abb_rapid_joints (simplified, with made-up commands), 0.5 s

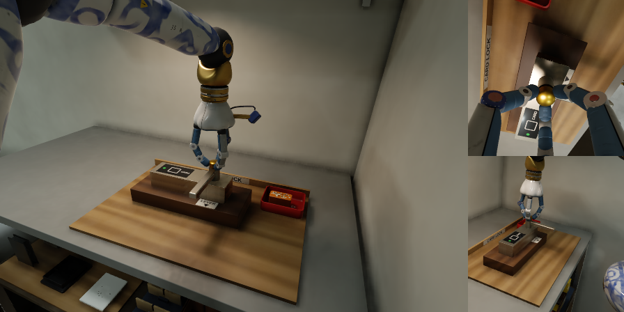R joints -28 39 -52 84 31 73 173, 566 -51 146, 0 0 -100, -93 36 0, 21, tips 0 -19 146, 16 10 146, -16 8 146. Torso joints 454. Camera 56 -186 411, 89 15 -43, 19 -98 4
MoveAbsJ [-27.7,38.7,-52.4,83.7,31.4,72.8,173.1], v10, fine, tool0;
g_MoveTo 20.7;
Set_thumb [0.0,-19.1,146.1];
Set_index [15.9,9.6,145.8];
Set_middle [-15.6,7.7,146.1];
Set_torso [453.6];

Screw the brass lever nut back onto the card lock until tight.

MoveAbsJ [-28.8,39.7,-54.7,83.7,33.1,73.5,168.0], v20, fine, tool0;
g_MoveTo 27.7;
Set_thumb [0.0,-22.0,145.5];
Set_index [19.5,11.6,145.3];
Set_middle [-19.1,9.9,145.5];
Set_torso [454.5];
